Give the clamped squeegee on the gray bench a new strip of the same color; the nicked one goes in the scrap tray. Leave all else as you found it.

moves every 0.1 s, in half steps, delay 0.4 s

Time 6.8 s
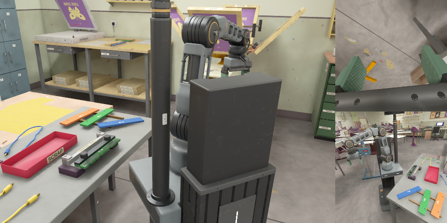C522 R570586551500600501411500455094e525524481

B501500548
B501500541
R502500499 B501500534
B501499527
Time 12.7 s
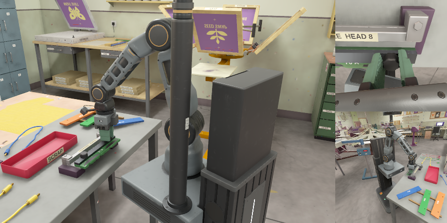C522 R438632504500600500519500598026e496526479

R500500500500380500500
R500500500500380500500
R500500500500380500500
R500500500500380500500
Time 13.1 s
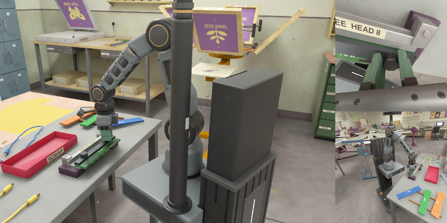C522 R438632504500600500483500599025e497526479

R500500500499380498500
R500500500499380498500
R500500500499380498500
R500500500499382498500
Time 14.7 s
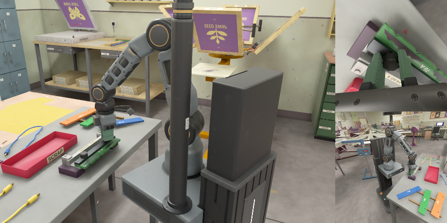C522 R439632504500600500558500419025e497526479

R500500500499380498500
R500500500499380498500
R500500500499388498500
R500500500499430498500
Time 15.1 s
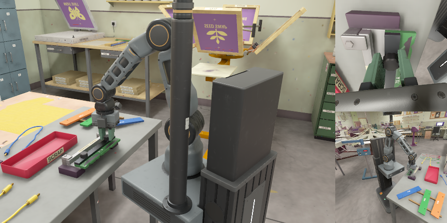C522 R438632504500600500600500495025e497526479

hold
R500500500502496499500
hold
hold
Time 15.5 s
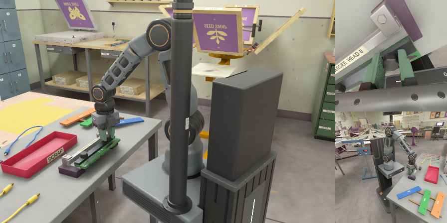C522 R438632504499600500568501574025e497526479

R500500500500500497510
R500500500500500497508
hold
hold
hold
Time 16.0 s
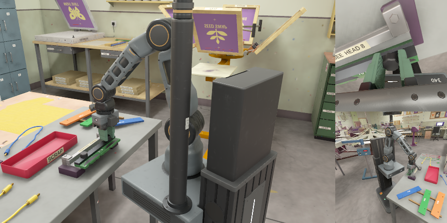C522 R438632504499600500559501581025e497526479

hold
R500500500500508500500
R500500500500550500500
R500498500500596500500
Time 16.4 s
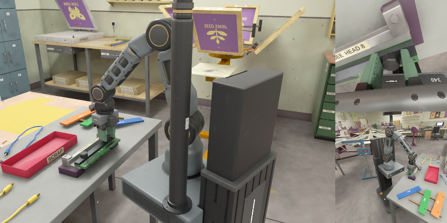C522 R438632504500600500559500581033e497526479

R501498502500616500500
R501500502503618500500
R500500500502618499500
R499500498500620500500
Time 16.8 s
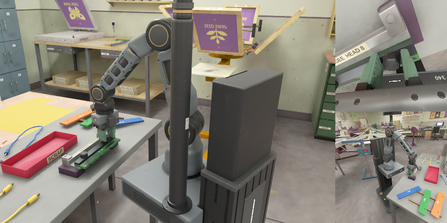C522 R438632504500600500571500571033e496526479

R500500500500620500500
R502500499500618500500
R500500500500620500500
R500500500502618499500
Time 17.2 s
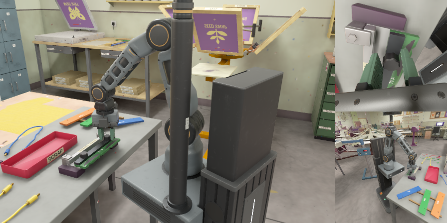C522 R438632504500600500600500490033e497526479

R500500500502620499500
R500500500500618500500
R500500500501620502500
R500498500500620500500
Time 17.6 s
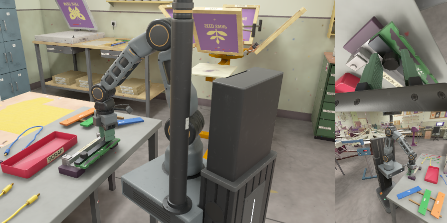C522 R438632504500600500554500416033e497526479

R500498500500618500500
R501500502500620500500
R500500500502618499500
R500500500502620499500
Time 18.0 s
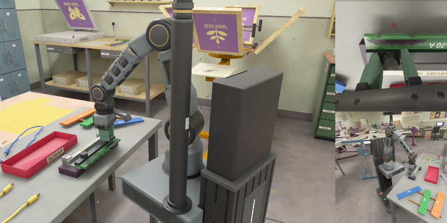C522 R438632504500600500468500405033e497526479

R500500500500620500500
R500500500501620502500
R500500500501618502500
R500500500500618500500
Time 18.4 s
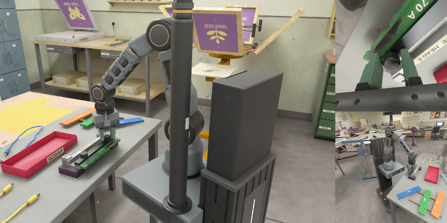C522 R438632504500600500406500465033e497526479

R500498500500620500500
R500498500500620500500
R500500500500618500500
R500500500502610499500
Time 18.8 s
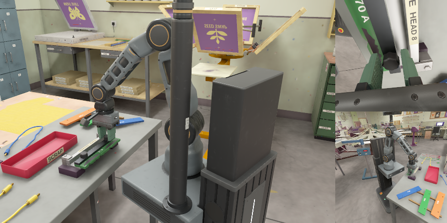C522 R438632504500600500414500551033e497526479

R500500500502570499500
R500500500500524500500
hold
hold
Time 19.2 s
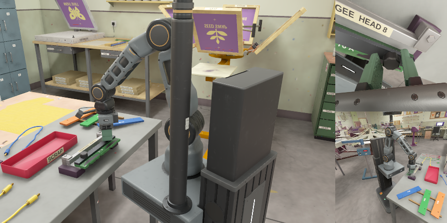C522 R438632504500600500486500599033e497526479

R500500500500500500493
hold
hold
R500500500500500500493
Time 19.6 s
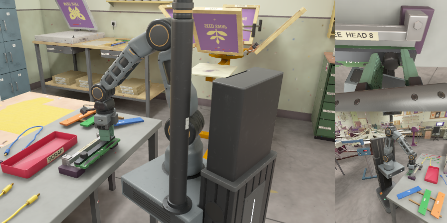C522 R438632504500600500518500598033e497526479

R500500500500500500493
hold
R500500500500492500493
R500500500500450500504
R500500500500406500500
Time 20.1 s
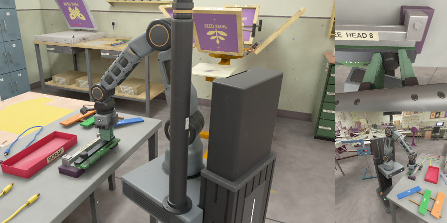C522 R438632504500600500518500598026e497526479

R500500500500386500500
R500500500500382500500
R500500500500380500500
R500500500500380500500
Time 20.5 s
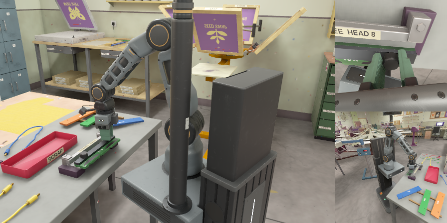C522 R438632504500600500502500600026e497526479

R500500500499380498500
R500500500499380498500
R500500500499380498500
R500500500499380498500
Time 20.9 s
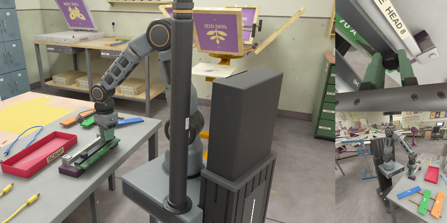C522 R438632504500600501425500566026e497526479

R500500500499382498500
R500500500499380498500
R500500500499382498500
R498500501499380498500
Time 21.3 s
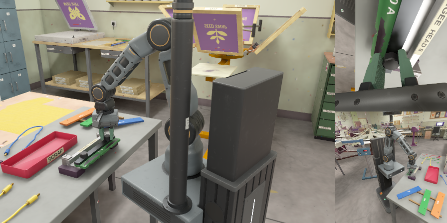C522 R438632504499600501402499482026e497526479

R498500501499380498500
R498500501500380500500
R500500500500382500500
R500498500500382500500
